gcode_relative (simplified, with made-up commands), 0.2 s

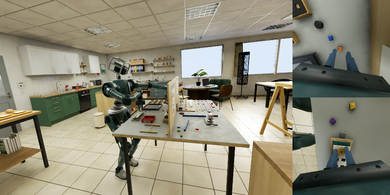R 307 -1 58, 0 0 -100, 86 51 0, 22. L 495 496 51, 0 0 -100, 96 -27 0, 30. Base. Camera 1080 -1284 492, -47 87 -19, 88 46 -7

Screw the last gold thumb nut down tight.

T1 G91 G1 X0.0 Y0.0 Z0.0 A0.0 B0.0 C-1.6 S14.6
